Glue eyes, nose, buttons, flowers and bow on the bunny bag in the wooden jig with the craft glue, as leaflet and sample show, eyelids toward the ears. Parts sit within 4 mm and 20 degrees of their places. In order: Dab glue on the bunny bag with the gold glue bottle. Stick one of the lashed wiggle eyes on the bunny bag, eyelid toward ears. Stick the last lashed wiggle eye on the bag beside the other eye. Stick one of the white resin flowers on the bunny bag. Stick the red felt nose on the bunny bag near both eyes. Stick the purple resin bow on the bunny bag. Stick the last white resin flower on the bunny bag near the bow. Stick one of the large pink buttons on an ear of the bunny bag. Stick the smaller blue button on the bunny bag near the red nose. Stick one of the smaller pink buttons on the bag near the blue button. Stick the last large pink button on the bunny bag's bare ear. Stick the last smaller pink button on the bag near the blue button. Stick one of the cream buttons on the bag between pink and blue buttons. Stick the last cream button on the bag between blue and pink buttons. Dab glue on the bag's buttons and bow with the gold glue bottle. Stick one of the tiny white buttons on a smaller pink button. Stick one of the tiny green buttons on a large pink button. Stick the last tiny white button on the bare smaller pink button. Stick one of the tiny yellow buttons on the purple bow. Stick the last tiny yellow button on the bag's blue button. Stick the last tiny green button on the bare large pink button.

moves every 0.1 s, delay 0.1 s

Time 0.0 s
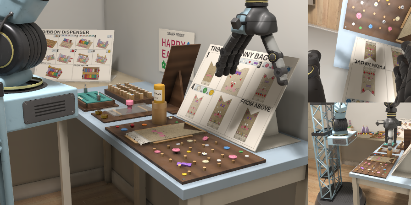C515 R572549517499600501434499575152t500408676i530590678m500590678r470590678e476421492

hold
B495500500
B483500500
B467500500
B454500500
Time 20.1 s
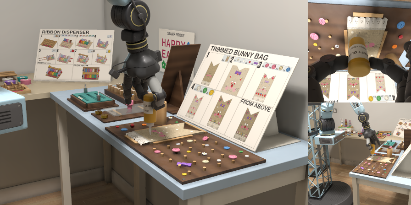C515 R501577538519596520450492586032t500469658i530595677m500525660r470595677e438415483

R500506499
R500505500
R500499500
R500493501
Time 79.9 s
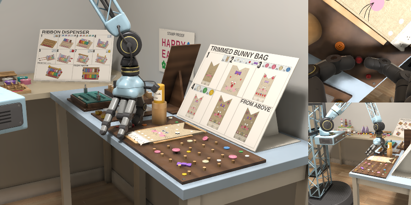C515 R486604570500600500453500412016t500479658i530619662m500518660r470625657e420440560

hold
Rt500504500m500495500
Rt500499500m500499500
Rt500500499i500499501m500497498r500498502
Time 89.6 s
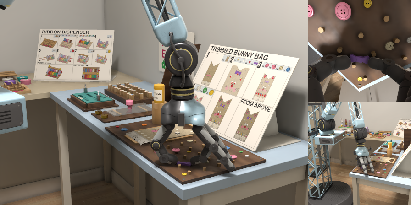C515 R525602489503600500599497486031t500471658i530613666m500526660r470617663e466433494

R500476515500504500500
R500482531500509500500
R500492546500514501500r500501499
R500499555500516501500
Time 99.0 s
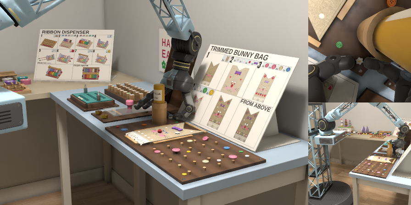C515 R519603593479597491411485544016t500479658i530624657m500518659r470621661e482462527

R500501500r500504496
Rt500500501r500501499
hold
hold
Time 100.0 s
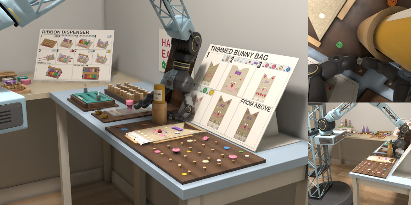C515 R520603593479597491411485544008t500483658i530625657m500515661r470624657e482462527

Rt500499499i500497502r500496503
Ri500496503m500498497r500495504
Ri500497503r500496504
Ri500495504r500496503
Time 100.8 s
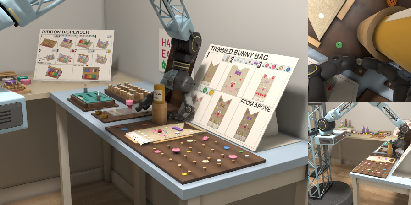C515 R519603593479597491411485544009t500482657i530617663m500514659r470617663e482462527

R500471505500501500500m500499500r500499501
R500458504500505500500
R500448501500511500500
R499444497500518500500
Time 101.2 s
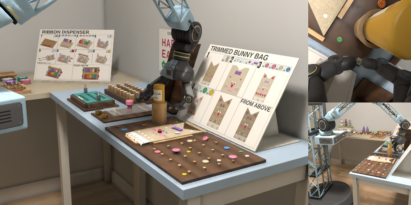C515 R519590594479597492414485548009t500482657i530617663m500514660r470616663e477453524

R497444491500524500500
R496451481500532499500
R494463469501540498500
R492474461501546497500
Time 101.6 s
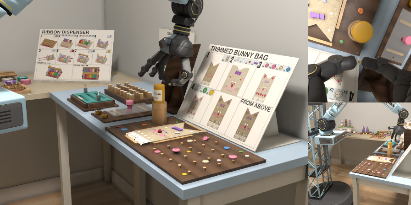C515 R518568589479598501439486578008t500482657i530617663m500514660r470616664e465437514

R491482457500549496500
R492488459499550496500
R493493464499550497500t500501500
R495497470498549498500
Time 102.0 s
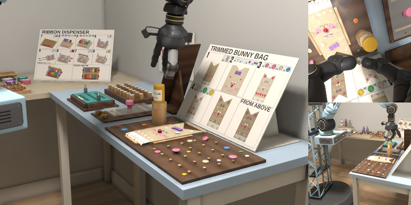C515 R515561572490599512505488599008t500482657i530617663m500514660r470616664e448423506

R496500476498547499500
R497502481498546499500
R499505485498544499500
R500506487498542499500
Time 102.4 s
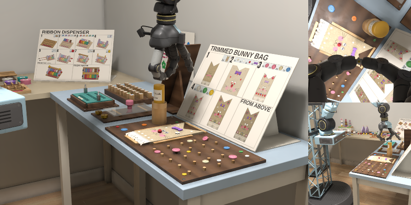C515 R514562563501599513568490573008t500482657i530617663m500514660r470616664e438418507

R500507489498541500500
R500507489499542500500
R500508490499542500500
R501509490499543500500
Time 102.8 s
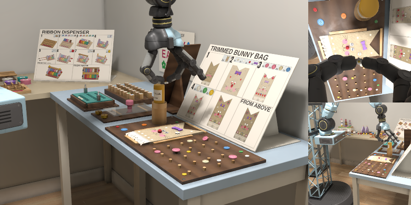C515 R514565558507599508598492520008t500482657i530617663m500514660r470616664e434418513

R501509490499544501500
R501509489499545501500
R501509489499545501500
R501510490499546501500
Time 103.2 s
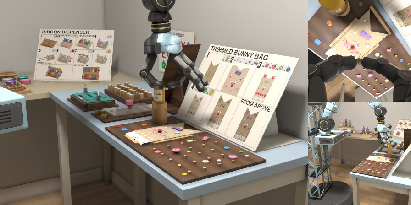C515 R514569553508600502590493457008t500482657i530617663m500514660r470616664e432420521

R502512491499547501500
R502514494500549501500
R502517497500550501500
R502520502500550501500
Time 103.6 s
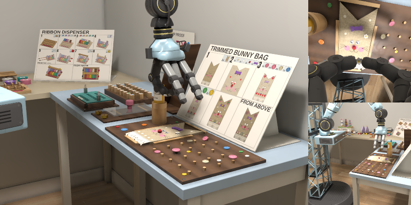C515 R515574550505600497541495409008t500482657i530617663m500514660r470616664e432425533

R502525507501550500500
R501531515501551500500
R501536522502550500500
R501537524502545500500
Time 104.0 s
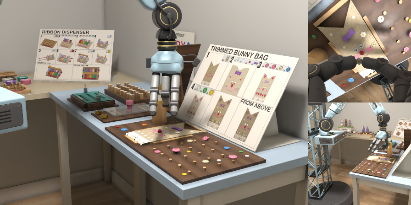C515 R516585554500600496468496405008t500482658i530617663m500514660r470616664e434437549

R499533518501539500500
R499526509501525499500
R499519504
R500510500
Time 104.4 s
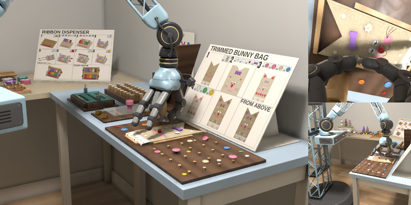C515 R515598561498600497428497431008t500482658i530617663m500514660r470616664e437447559

hold
R500500500500500500500
hold
hold
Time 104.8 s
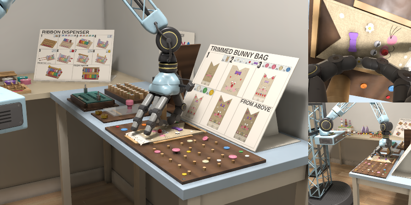C515 R515600561498600498428497431008t500482658i530617663m500514660r470616664e437447559

R499501501
R499503503500499501500
R499504503
R500504501
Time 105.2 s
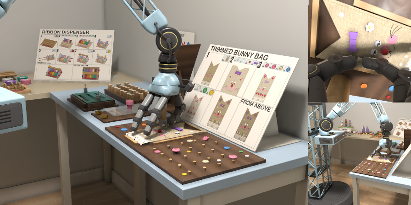C515 R515601562497600498429496430008t500482658i530617663m500514660r470616664e438448560

R500503500
R500503500
hold
hold
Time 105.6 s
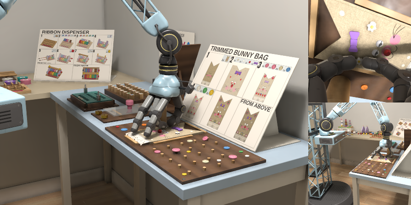C515 R515602562497600497429496430008t500482658i530617663m500514660r470616664e438449560

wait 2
R500499499t500500499m500499500
Rt500499500m500501500
R500498500
R500495500t500498500m500502500
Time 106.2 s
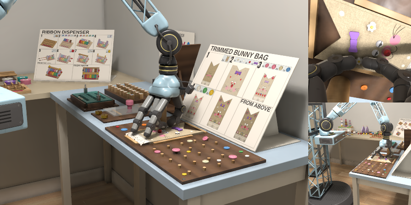C515 R515602562497600498429496430009t500482657i530617663m500514660r470616664e438448560

R499492499t500497500i500503498m500504500r500503497
R492494495499500501500i500506496r500506495
R486497491498500502500i500506495r500507495
R489501493498500502500i500504496
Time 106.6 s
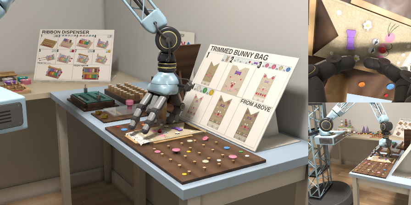C515 R512600560496600496429494430015t500479657i530622660m500518660r470621659e436446559

R496503497i500503497r500503498
R500505500i500503497
R500505500t500500501i500503497
Ri500503497
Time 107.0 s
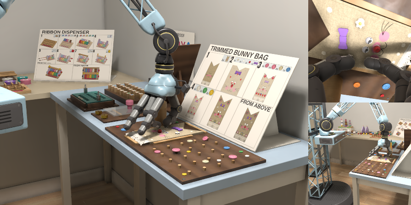C515 R511601559495600495429493430016t500479657i530620661m500518660r470624657e436447560

Ri500503497
Ri500503497
Ri500503497
R500500500i500503497
R500496500i500504497
R501492498
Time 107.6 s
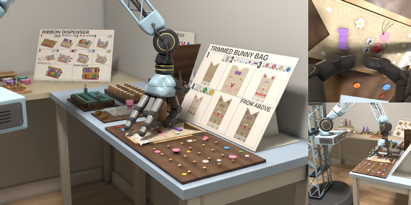C515 R511601559495600495429493430016t500479658i530616664m500518660r470624657e436447560

R502486487500499500500
R504484474500497499500i500505496
R507488458501496499500i500505496
R509495448502495499500i500504496
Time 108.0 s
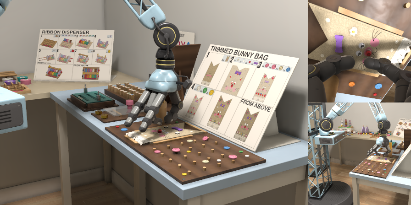C515 R513595549496600496431495428016t500479658i530622659m500518660r470624657e437441553

R511500442502494499500
R511500441501494499500i500503497
R510500442501494499500i500503497
R509501444502494499500
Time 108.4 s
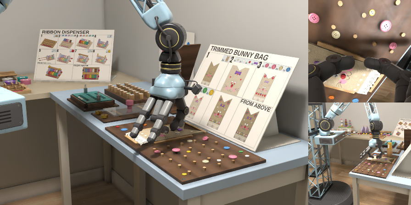C515 R517595525498600498438498422016t500479658i530621660m500518660r470624657e447437539

R507507456501495499500
R505511470500497499500
R502509487i500503497
R501503495
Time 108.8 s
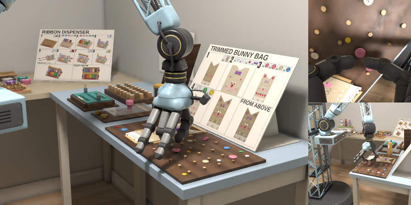C515 R520599511500600500442500418016t500479658i530620661m500518660r470624657e454436530

hold
Ri500503497
R500500500500500500500t500499500m500502500
R501501500500495500500t500497500i500503497m500504500
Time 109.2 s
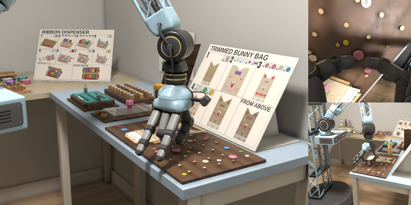C515 R520599511500600500442500419016t500479658i530619662m500518660r470624657e454436530

R502503500500492500500i500503497
R502505500500494500500t500497500i500503497
R501506500i500503497
R500507500i500504496
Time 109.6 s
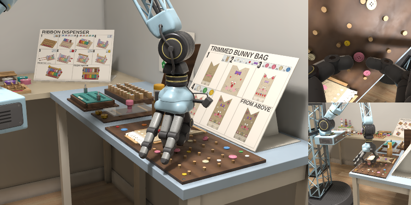C515 R521601511500600500449500414023t500476658i530616664m500522660r470624657e456437529

R500507500
R500505500i500506495
hold
R500501500
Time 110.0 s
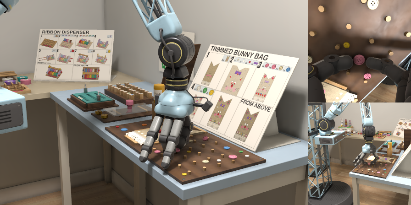C515 R521603511500600500449500414023t500476658i530617664m500522660r470624657e457438530

Ri500505496
Ri500505496
Ri500505496
Rt500502500i500504496m500498500
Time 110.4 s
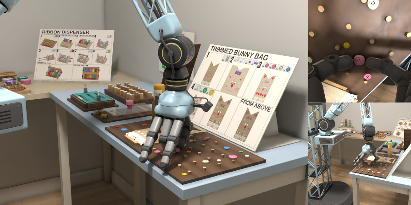C515 R521603511500600500448500414023t500475658i530622660m500522660r470624657e458439530

Rt500505500i500503497m500495500
hold
Rt500504500m500495500
Rt500499499m500499499
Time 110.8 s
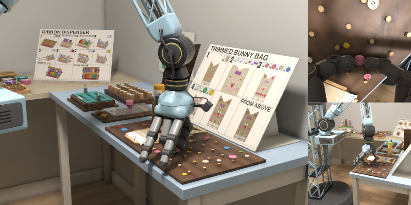C515 R521603511500600500448500414016t500479658i530624657m500519661r470624657e458438530

Rt500499499i500497503m500498499r500498501
Ri500495504r500497502
Rt500501500i500494505r500497502
Ri500497503r500496504
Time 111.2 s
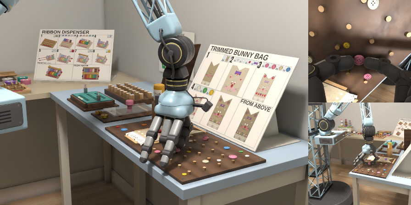C515 R521603511500600500448500414016t500478657i530620661m500518660r470621660e458439530

Ri500497502r500496504
hold
R500499500r500500499
R500496500r500502498
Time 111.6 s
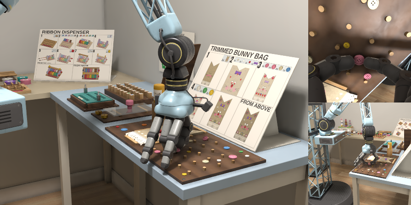C515 R521603511500600500449500414016t500479658i530617663m500518660r470618663e457438530

R500491501m500498500r500502498
R503484508500499500500r500498501
R506480517m500498499
R512485532500498500500t500502499i500500501
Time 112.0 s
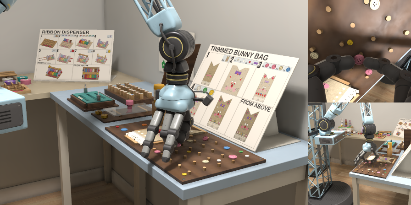C515 R522597515500600500449500414015t500479658i530617663m500517660r470617663e453436531

R516494544500497500500
R519500550500497500500
R519501550500497500500i500502498
R518500550501497500500
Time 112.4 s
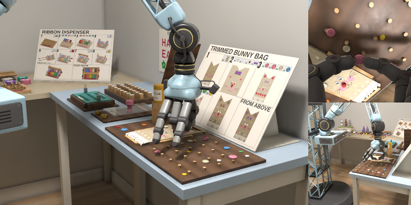C515 R529595534500600500453499412015t500479658i530617664m500517660r470616663e451441541

R518501549501497500500
R515505541501497499500
R511510531
R506513516
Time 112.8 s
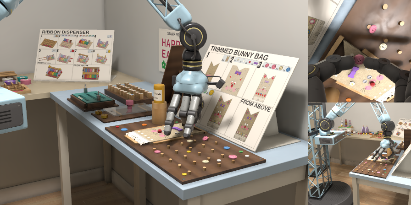C515 R535597551500600500456500410015t500479658i530616665m500517660r470616663e452448549

R503513506
R500509500
hold
R500500499500500500500
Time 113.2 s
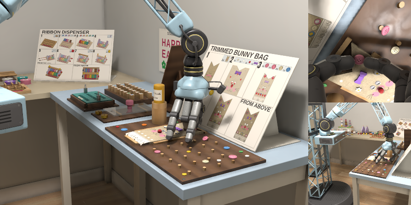C515 R536601553500600500456500410015t500479658i530616665m500517660r470616663e454450550

hold
hold
R499500500
R498500500500499500500
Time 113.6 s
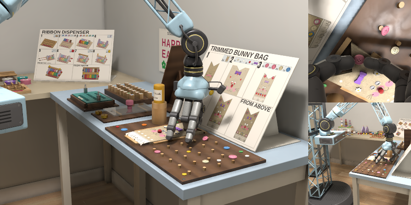C515 R536601553500600500456500410015t500479658i530616665m500517660r470616663e454451550

R498501500
R499502499
R500503499
R500504500
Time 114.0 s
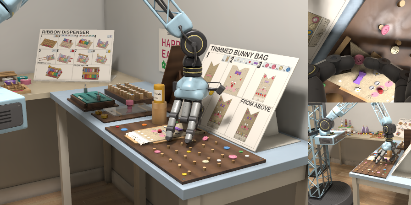C515 R535602553500600500457500410015t500479658i530616665m500517660r470616663e454451550

hold
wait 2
Rt500501500i500502498m500499500
R500499500t500501500i500501500m500499500
Rt500499500m500501500
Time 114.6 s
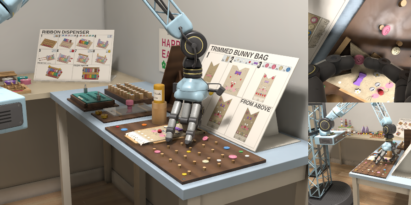C515 R535603553500600500457500410015t500479658i530614666m500517660r470616663e454451550

R500498500
R500495500t500498500i500500501m500502500
R499493498499500500500t500497500i500504497m500504500r500503498
R495493490496500501500i500506495r500506496
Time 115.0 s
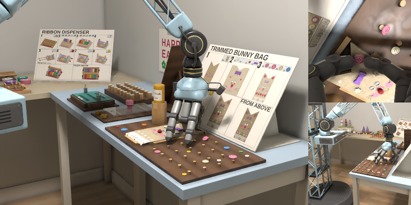C515 R535601553500600500457500410018t500478658i530616664m500519660r470616663e453450550

R492496483494500503500i500506494m500503500r500507495
R493500486i500505496
R498504494498500501500i500505496r500502498
R500505499i500505496
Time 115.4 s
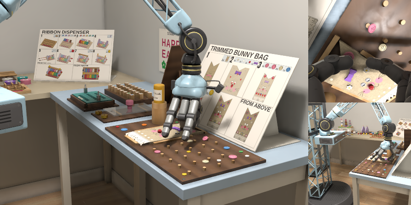C515 R533600547497600495457494410023t500476658i530619662m500522660r470624658e452450552

R500504501i500505496r500501499
R500502500r500503497
Rr500504496
R500501500
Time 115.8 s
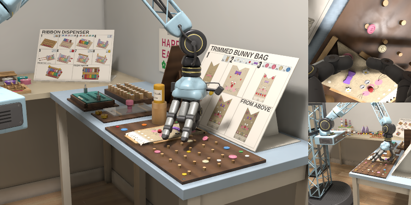C515 R533601548497600494457493410023t500476658i530624657m500522660r470622659e452451552

hold
Rr500504496
R500497500
R501492499
R505485494500497500500
R512483487501494500500
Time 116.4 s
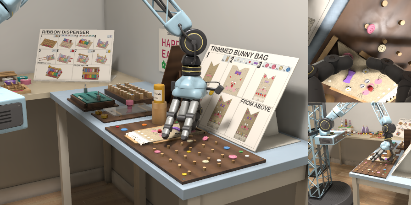C515 R533599547497600494458493410023t500476658i530625657m500522660r470622660e451449551

R521488475501488500500
R529496467502484500500
R533500463503482500500
R534500463503482500500
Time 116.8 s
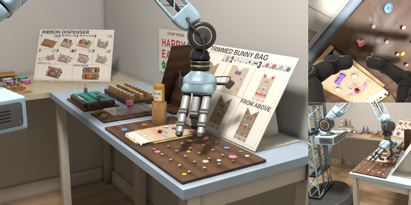C515 R543595536499600496475496403023t500476658i530625657m500522660r470622660e460448540

R532501463503482499500
R530504466502483499500
R521511475502489500500
R511517488501494500500
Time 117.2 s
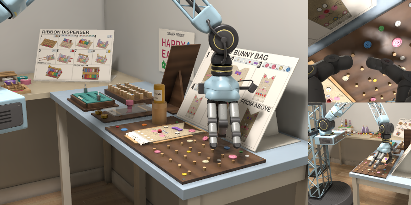C515 R556596522500600499500499400023t500476658i530625657m500522660r470622660e472450528

R503513497
hold
hold
R500500500
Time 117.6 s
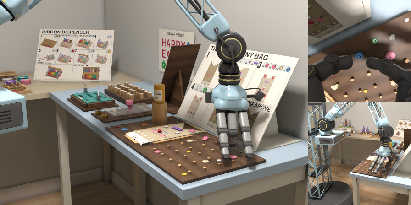C515 R558601520500600500504500400023t500476658i530625657m500522660r470622660e474452528

Rt500502500m500498500r500503497
R501501500t500501499i500499501m500498499r500502498
R501503500i500497503r500501499
R501505500t500499500i500500499m500499500r500503497
R500506500t500501500i500499501m500499500r500502498
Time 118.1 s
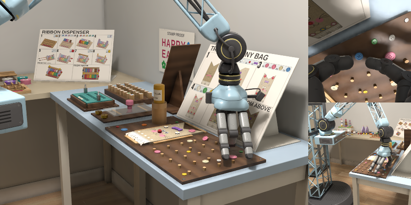C515 R558602520500600500503500400021t500477657i530623658m500521659r470620661e474453528

R500506500i500499501r500502499
R500506500i500503497m500500501r500505496
R500505500i500502498m500499500r500504496
R500503500i500500499r500500499
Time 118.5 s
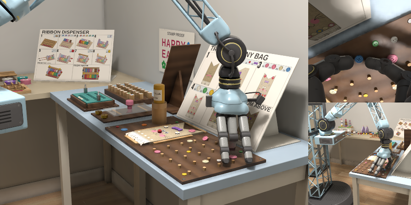C515 R558604520500600500503500400020t500477657i530622659m500520660r470622659e476455528

Ri500504496m500499500r500502498
R500501500
Ri500503497
Rt500501501i500503497m500501500
Ri500504496m500499500
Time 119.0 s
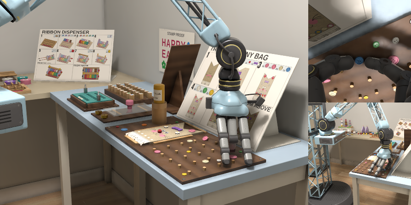C515 R558605520500600500503500400019t500478657i530620661m500519660r470625656e476455528

Rt500505500m500495500
Rt500505500m500495500
Rm500495500
Rt500503500m500499500
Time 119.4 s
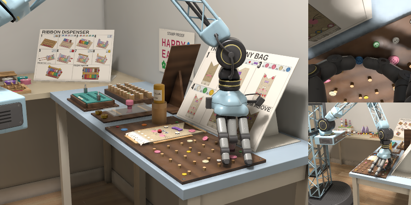C515 R558605520500600500503500400011t500481658i530619662m500516660r470625656e476455528

Rt500499500i500504496m500499499r500498502
Ri500503497r500495504
Ri500502498m500498499r500494505
Ri500502498r500494505
hold
